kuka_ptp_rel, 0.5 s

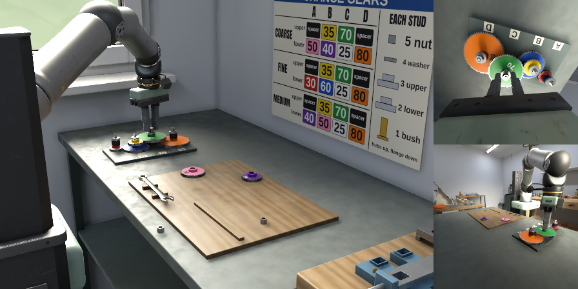R joints 54 60 21 57 -19 67 -53, 530 -479 69, 0 0 -100, -30 95 0, 21. Torso joints 512. Base. Camera -875 54 506, 84 -45 -32, -48 -88 -1

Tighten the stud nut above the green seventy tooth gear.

PTP_REL {A1 4.41, A2 2.26, A3 10.80, A4 -0.42, A5 -10.51, A6 2.35, A7 -52.06}
